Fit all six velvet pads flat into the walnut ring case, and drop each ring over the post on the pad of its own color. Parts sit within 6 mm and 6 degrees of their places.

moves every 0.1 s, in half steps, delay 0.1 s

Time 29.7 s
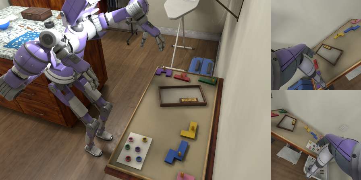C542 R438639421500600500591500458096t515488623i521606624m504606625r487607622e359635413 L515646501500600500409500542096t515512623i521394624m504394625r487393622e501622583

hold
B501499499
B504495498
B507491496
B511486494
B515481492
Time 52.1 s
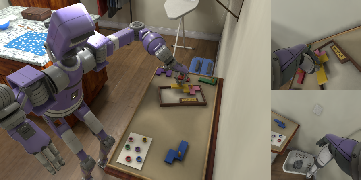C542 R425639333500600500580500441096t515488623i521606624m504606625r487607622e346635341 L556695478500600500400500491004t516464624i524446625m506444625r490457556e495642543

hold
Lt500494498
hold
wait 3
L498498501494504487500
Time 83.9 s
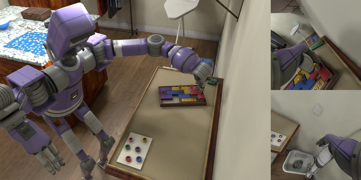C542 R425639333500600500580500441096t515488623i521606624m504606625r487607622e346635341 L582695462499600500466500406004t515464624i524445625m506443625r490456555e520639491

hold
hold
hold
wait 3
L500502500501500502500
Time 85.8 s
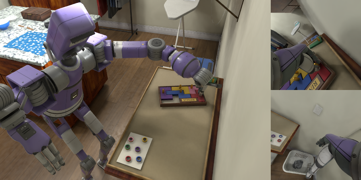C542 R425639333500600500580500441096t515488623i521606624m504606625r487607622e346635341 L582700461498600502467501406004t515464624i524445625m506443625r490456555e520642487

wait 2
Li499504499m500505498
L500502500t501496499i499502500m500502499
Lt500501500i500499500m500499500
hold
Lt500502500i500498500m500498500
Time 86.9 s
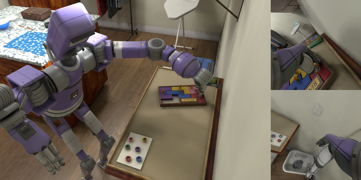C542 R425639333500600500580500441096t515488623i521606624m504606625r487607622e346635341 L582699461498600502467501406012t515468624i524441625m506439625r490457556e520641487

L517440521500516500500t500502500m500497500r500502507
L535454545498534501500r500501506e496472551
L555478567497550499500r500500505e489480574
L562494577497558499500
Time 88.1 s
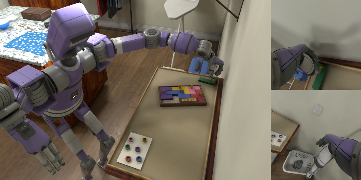C542 R425639333500600500580500441096t515488623i521606624m504606625r487607622e346635341 L609694493500600500407500464020t515471624i524436626m506435625r490459566e516640512

hold
hold
hold
hold
L499512498
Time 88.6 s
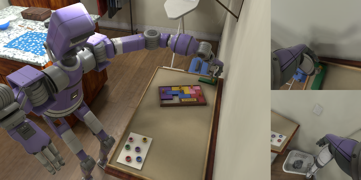C542 R425639333500600500580500441096t515488623i521606624m504606625r487607622e346635341 L609695493500600500407500464020t515471624i524436626m506435625r490459566e516641512

L499524498
L499530498e499506498
L500528500e499506498
L500522500e499506498
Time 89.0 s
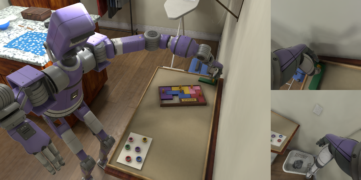C542 R425639333500600500580500441096t515488623i521606624m504606625r487607622e346635341 L609701493500600500407500464020t515471624i524436626m506435625r490459566e516642512

L500516500e499506498
Le499500498
hold
hold
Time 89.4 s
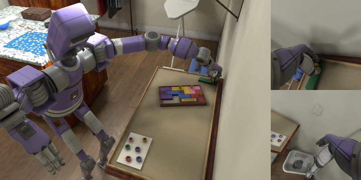C542 R425639333500600500580500441096t515488623i521606624m504606625r487607622e346635341 L609703493500600500407500464020t515471624i524436626m506435625r490459566e516643511

hold
Lt500498500i500504500m500503500
Lt500495500i500506500m500505500
Lm500505500
Lt500496500i500506500m500505500
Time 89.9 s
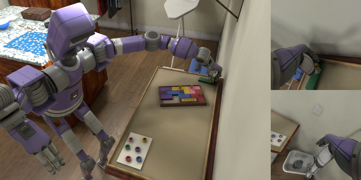C542 R425639333500600500580500441096t515488623i521606624m504606625r487607622e346635341 L609703493500600500407500464012t515467624i524441626m506439625r490459566e516643511

Lt500496500i500506500m500505500
Lt500496500i500506500m500505500
Lt500501500i499506499m500503500
Lt500496499i499502499m500502499
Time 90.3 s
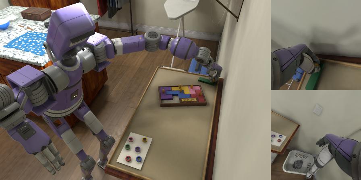C542 R425639333500600500580500441096t515488623i521606624m504606625r487607622e346635341 L609702493500600500407500464006t515466625i525446626m506443626r490459566e516643511

Lt501491497i499503498m500503498r500500497
Lt501489497
Lr500500497
Lt500492498i499504499m500504498r500500497
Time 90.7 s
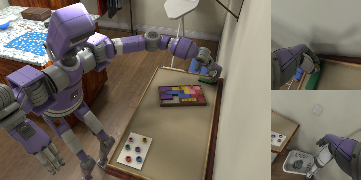C542 R425639333500600500580500441096t515488623i521606624m504606625r487607622e346635341 L609703493500600500407500464005t515464624i524446625m507443625r490459563e516643511

hold
Lr500500497
hold
L500498500r500499497
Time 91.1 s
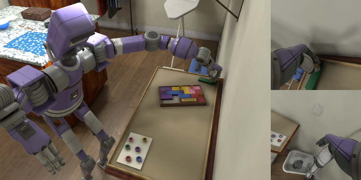C542 R425639333500600500580500441096t515488623i521606624m504606625r487607622e346635341 L609703493500600500407500464005t515465624i524446626m507443625r490459560e516643511

L500484500
L500466500
L495442498t501492497m499505498r500499499
L484426490500498500500r500499499
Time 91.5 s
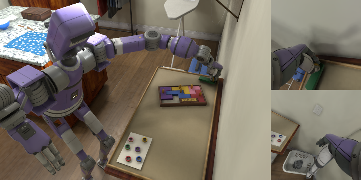C542 R425639333500600500580500441096t515488623i521606624m504606625r487607622e346635341 L609698493500600500407500464005t515465624i524446626m507443625r490458558e516640513

L454432469500490500500
L423454451500480500500t501491498
L405476437500476500500r500500499e487484528
L396492433501474502500t502489497i499505498m500505498e494488512
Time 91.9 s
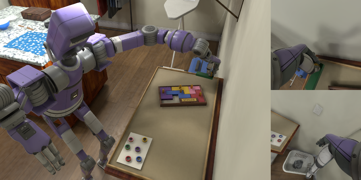C542 R425639333500600500580500441096t515488623i521606624m504606625r487607622e346635341 L594685483501600500412501453004t515464624i524446626m506443625r490457557e513636520

L393500430499474503500e500492500
L395502431499474503500m500506497
L393502432499474503500
L393504432501474502500
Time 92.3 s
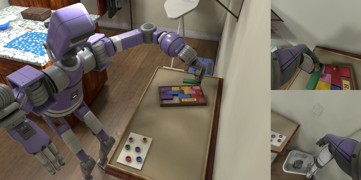C542 R425639333500600500580500441096t515488623i521606624m504606625r487607622e346635341 L574684470501600500421501439004t516464624i525447625m506443625r490457556e513635518

L395506431502474504500e518494456
L398512432500476504500e519486444
L421530447499480503500e515484453
L449546469501488502500e511488459
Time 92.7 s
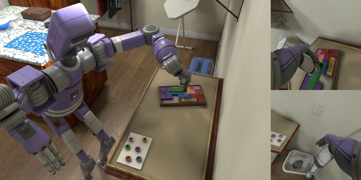C542 R425639333500600500580500441096t515488623i521606624m504606625r487607622e346635341 L551687455501600500434501425004t516464624i525447625m507443625r490457556e517633509

L474546484501494502500e507498477
L491532495e503506492
L497518499e501504497
hold
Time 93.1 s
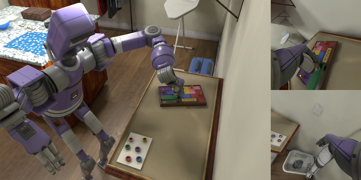C542 R425639333500600500580500441096t515488623i521606624m504606625r487607622e346635341 L548694453501600500436501423004t516464624i525447625m507443625r490457556e517633506

hold
hold
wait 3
L502502499502498504500
L502504499504494505500
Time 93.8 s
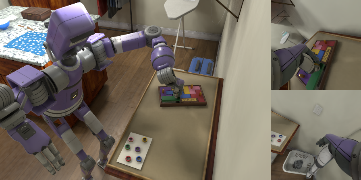C542 R425639333500600500580500441096t515488623i521606624m504606625r487607622e346635341 L548695453499600501437500422004t516464624i525447625m507443625r490457556e518633505

L502506499504494505500
L502506499504496503500
L502508499
L500510500
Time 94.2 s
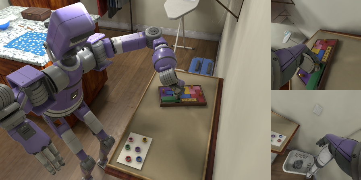C542 R425639333500600500580500441096t515488623i521606624m504606625r487607622e346635341 L548696453497600503439501420004t516464624i525447625m507443625r490457556e518633503

L500510500
L500510500
L500512500
L499512498
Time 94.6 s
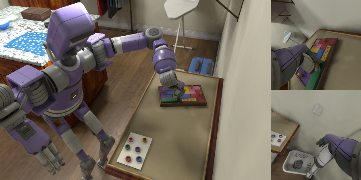C542 R425639333500600500580500441096t515488623i521606624m504606625r487607622e346635341 L548699453497600503439501420004t516464624i525447625m507443625r490457556e518635502

L498510496
L499508498
L500506500
hold
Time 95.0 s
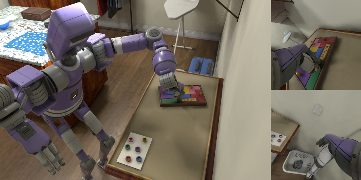C542 R425639333500600500580500441096t515488623i521606624m504606625r487607622e346635341 L548700453497600503439501420004t516464624i525447625m507443625r490457556e519635502

hold
Lt501490497i498504499
L500502500t500495499i499502500m500503499
Lt500501500i500500499m500499500
Li500499500
Lt500502500i500498500m500498500
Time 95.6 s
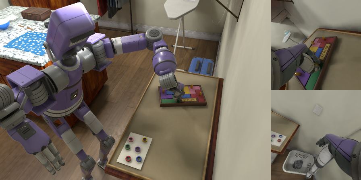C542 R425639333500600500580500441096t515488623i521606624m504606625r487607622e346635341 L548701453497600503439501420006t515465625i525446625m507442626r490457556e518635502

Lt500502500i500498500m500498500
L500500500t500503500i500497500m500496500
L500486500t500508500i500487499m500491500r500501504
L496468497500502500500t500511500i500485500m500489500r500502506
L492448488500508500500t500508500i499488500r500503507e499462498
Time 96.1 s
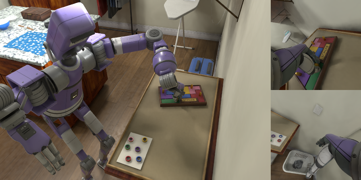C542 R425639333500600500580500441096t515488623i521606624m504606625r487607622e346635341 L547698453497600503439501421024t515473625i525434625m507433625r490459559e518634502

L482438471500516500500r500501505e495442485
L461456439498532501500r500500504e497446470
L443480410498548501500e501466453
L435496398498556501500e503482443
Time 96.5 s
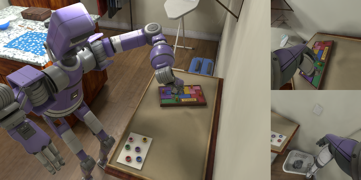C542 R425639333500600500580500441096t515488623i521606624m504606625r487607622e346635341 L541689443498600503426500433033t515477625i524429626m507429626r490460565e518624496

L435498394498558501500e503488437
L437500397498556501500e500490436
L433500395496558502500e497492435
L434500396496558502500e494492436
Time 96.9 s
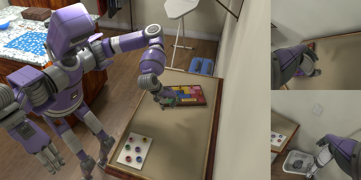C542 R425639333500600500580500441096t515488623i521606624m504606625r487607622e346635341 L527688420499600503404499471033t515477625i524429626m507429626r490459565e518622481

L434500396496558500500e491494435
L433500395497558499500e491504435
L433500395498558501500e489512436
Re498500501 L435500394496558502500e486512438
